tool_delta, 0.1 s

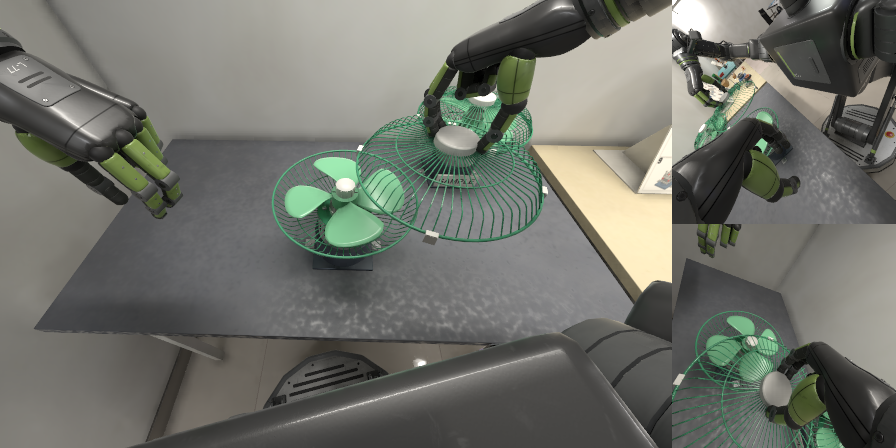R 155 178 282, 0 100 0, -76 0 65, 46, tips 15 11 125, 24 73 125, 6 71 126, -10 43 56, -22 41 51. L -228 207 191, 0 100 0, -98 0 22, 43, tips 15 -18 125, 24 -76 125, 6 -75 125, -10 -40 66, -21 -39 60. Base. Camera 477, 0 80 60, 100 0 0

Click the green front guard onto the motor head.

R527543502499500487485t502531494i499488498m499483494r500499500l500500500 L500500500500500500501t500500500i500500500m500500500r500500500l500500500 B500500500
